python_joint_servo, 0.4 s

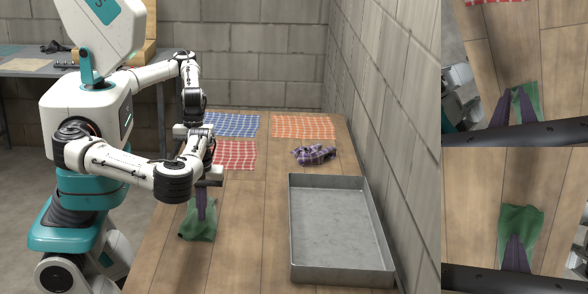R joints 88 34 -94 119 86 -82 0, 365 -83 42, 1 7 -100, -100 9 0, 0. L joints 98 44 -98 130 93 -76 -10, 335 107 83, 2 -14 -99, 100 -9 3, 18. Torso joints 329. Base. Camera 432 -1441 876, -1 91 -41, 100 1 0
right.servo_j([1.532, 0.592, -1.644, 2.073, 1.498, -1.431, 0.007])
right.gripper.move(0.000)
left.servo_j([1.716, 0.761, -1.706, 2.260, 1.622, -1.333, -0.172])
left.gripper.move(0.018)
torso.move(0.329)
base.move(0.000, 0.000, 0.000)

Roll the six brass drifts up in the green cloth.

right.servo_j([1.526, 0.592, -1.648, 2.073, 1.489, -1.426, 0.008])
